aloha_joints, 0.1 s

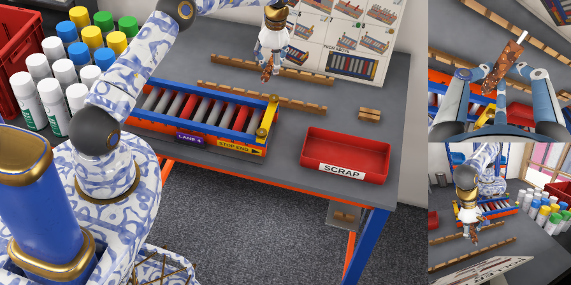R joints 8 63 -37 52 34 73 53, 632 -243 91, 0 0 -100, 0 -100 0, 31, tips 0 -20 149, 19 16 147, -19 16 147. Torso joints 539. Base. Camera -529 -519 1077, 61 25 -75, 37 -93 -1
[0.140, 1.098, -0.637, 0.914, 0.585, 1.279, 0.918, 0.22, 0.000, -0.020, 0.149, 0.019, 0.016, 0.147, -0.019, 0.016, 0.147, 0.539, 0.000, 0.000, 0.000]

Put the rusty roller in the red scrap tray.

[0.152, 1.052, -0.670, 0.921, 0.587, 1.328, 1.028, 0.11, 0.000, 0.012, 0.127, 0.015, -0.004, 0.141, -0.017, -0.005, 0.142, 0.539, 0.000, 0.000, 0.000]
